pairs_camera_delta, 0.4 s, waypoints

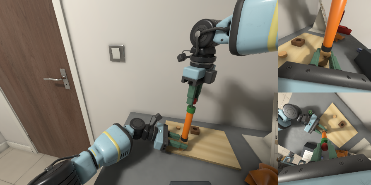R 189 26 412, 0 89 45, 79 -28 55, 21. L 189 214 498, 96 26 -8, -20 44 -88, 28. Base. Camera 465, 0 -90 -45

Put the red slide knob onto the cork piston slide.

R: position x=+0 y=+0 z=+1 grip=+10 | L: position x=-1 y=+3 z=+2 rotation rx=+0.0 ry=-0.1 rz=+0.3 grip=-28 | base forward=+0 left=+0 turn_left=+0.0
